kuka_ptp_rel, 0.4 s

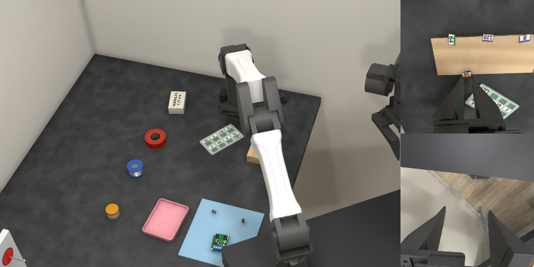R joints 44 12 107 66 88 43, 224 -93 910, -10 -5 -99, -1 100 -5, 75. L joints 7 64 44 73 88 62, 537 198 814, -1 -3 -100, -82 57 -1, 15. Camera -657 665 2192, 65 -17 -74, -32 -95 -7

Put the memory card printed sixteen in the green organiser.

L: PTP_REL {A1 -1.02, A2 -6.50, A3 5.91, A4 -6.34, A5 0.65, A6 -5.00}
L: GRIP(14.4)
